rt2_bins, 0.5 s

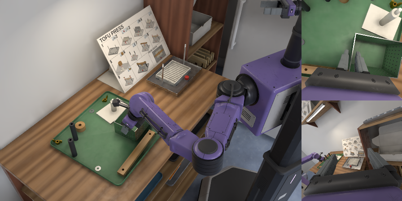R 404 -208 378, 60 80 -7, 78 -60 -18, 94. L 290 570 68, 33 20 -92, 52 -86 0, 22. Base. Camera -496 879 1055, 63 -34 -70, -47 -88 0

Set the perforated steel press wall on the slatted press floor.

0 128 128 128 128 128 128 0 128 128 128 128 128 128 254 128 128 128
